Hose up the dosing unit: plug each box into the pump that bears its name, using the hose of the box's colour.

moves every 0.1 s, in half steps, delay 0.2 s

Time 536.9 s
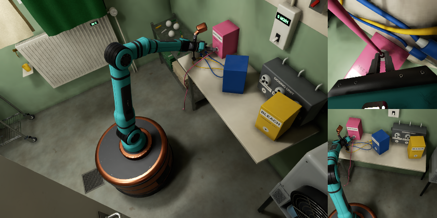C554 R544761551593538499471572564014

R509498499527496509500
R502498496
R500498496
hold
R500498496500500500500
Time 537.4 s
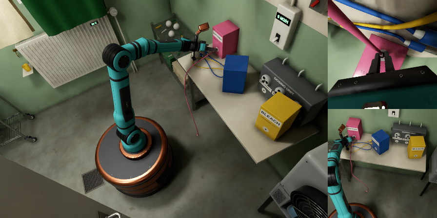C554 R544761551590544507466557575014

hold
hold
hold
hold
hold
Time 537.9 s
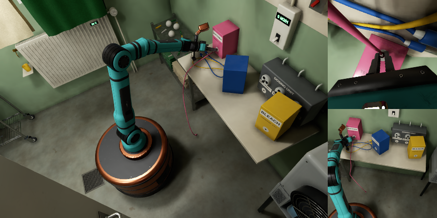C554 R544761551590544508466557575014

hold
hold
hold
hold
hold
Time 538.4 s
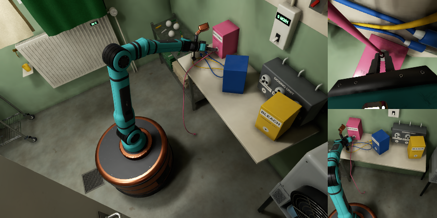C554 R544761551590544508466557575014

hold
hold
hold
hold
hold
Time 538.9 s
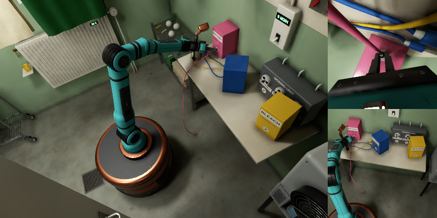C554 R544761551590544508466557575014

hold
hold
hold
R500498496500500500519
hold
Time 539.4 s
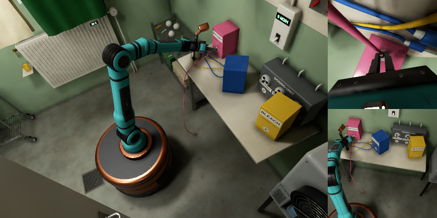C554 R544761551590544508466557575014

R499496497
hold
R494494498
R482482497
R469466496502502501500
R460456492509506504500
